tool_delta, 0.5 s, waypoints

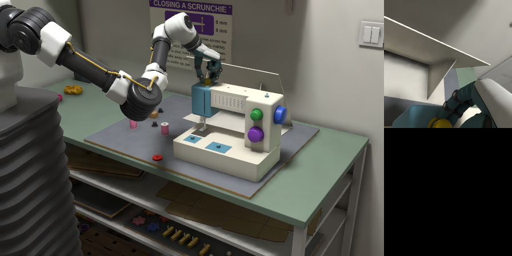R 41 492 1461, 0 100 0, 90 0 43, 19, tips 15 29 124, 24 63 125, 6 63 125, -10 43 56, -22 41 51. Base. Camera 1570, -1 42 91, 100 2 0

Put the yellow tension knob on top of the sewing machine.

R500500500500500500517t500491500i500509500m500509500r500498506l501498505 B500500500
